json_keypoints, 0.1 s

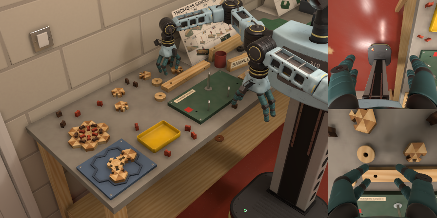R 174 -634 80, 1 0 -100, -100 -2 -1, 56, tips 19 -36 131, 19 36 131, -19 36 131, -19 -36 131. L 343 -51 245, 0 0 -100, 0 -100 0, 112, tips 19 66 131, 19 -66 131, -19 -66 131, -19 66 131. Base. Camera 1220 447 1001, -54 -58 -61, -72 70 -3
{"right": {"points": [173.7, -634.2, 200.1, 212.2, -633.7, 80.3, 136.6, -635.0, 79.9], "thumb": [18.7, -36.0, 130.8], "index": [18.6, 35.9, 130.9], "middle": [-18.6, 35.7, 131.0], "ring": [-18.6, -35.9, 130.8]}, "left": {"points": [343.6, -51.4, 365.2, 343.4, -117.0, 245.1, 343.5, 14.7, 245.4], "thumb": [18.6, 66.1, 131.0], "index": [18.6, -66.1, 131.0], "middle": [-18.6, -66.1, 131.0], "ring": [-18.6, 66.2, 131.0]}, "base": [0.0, 0.0, 0.000]}

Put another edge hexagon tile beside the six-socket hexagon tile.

{"right": {"points": [173.3, -633.8, 200.5, 212.2, -633.3, 80.7, 135.7, -634.6, 80.3], "thumb": [18.7, -36.7, 130.8], "index": [18.6, 36.5, 131.0], "middle": [-18.6, 36.8, 131.0], "ring": [-18.6, -37.1, 130.9]}, "left": {"points": [342.9, -51.0, 365.4, 342.8, -116.6, 245.3, 342.8, 15.1, 245.6]}, "base": [-48.1, -0.9, 0.000]}
